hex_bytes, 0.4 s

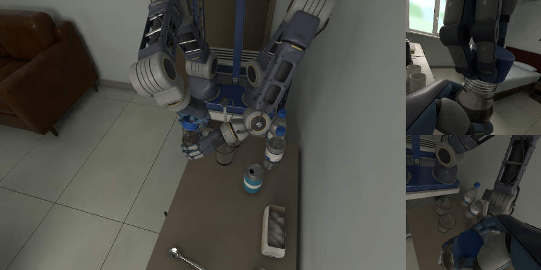R -60 459 450, -26 95 18, 96 23 17, 40, tips 12 14 104, 20 66 105, 6 68 105, -9 36 46. L -76 551 450, -79 45 42, 47 1 88, 37, tips 13 -15 104, 18 -63 105, 3 -65 105, -10 -71 102. Camera 804, -4 76 65, 100 6 0

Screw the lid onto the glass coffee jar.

7C47AD84377583B7D1AFE800800800800800800800800800800800800800800801800800800B9D800800800800800800800800800800800800
